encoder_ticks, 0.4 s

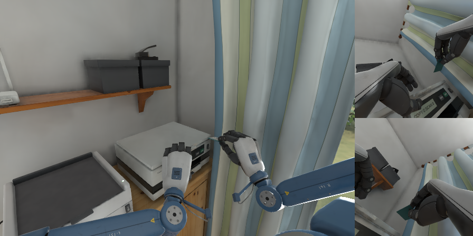R joints 54 122 -101 136 -72 -83 149, 439 -688 241, 90 -41 -13, 12 -6 99, 0, tips 22 59 176, 29 77 178, 6 75 178, -17 71 173, -39 74 155. L joints 78 -14 -104 96 -37 -65 109, 529 -534 181, 57 -75 -34, -20 27 -94, 36, tips 21 -38 177, 30 -95 178, 6 -95 178, -18 -96 173, -39 -99 155. Torso joints 791. Camera 121 -74 587, 67 -67 -33, -71 -71 0
2658,3440,897,3598,1225,1106,3744,0,22,59,176,29,77,178,6,75,178,-17,71,173,-39,74,155,2933,1889,869,3136,1622,1313,3292,36,21,-38,177,30,-95,178,6,-95,178,-18,-96,173,-39,-99,155,791

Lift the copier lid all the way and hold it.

2658,3439,897,3598,1225,1106,3744,0,23,74,171,29,68,175,6,69,175,-17,72,173,-39,74,155,2874,1874,921,3070,1588,1388,3260,30,21,-41,177,30,-92,178,6,-93,178,-18,-93,173,-39,-96,155,791
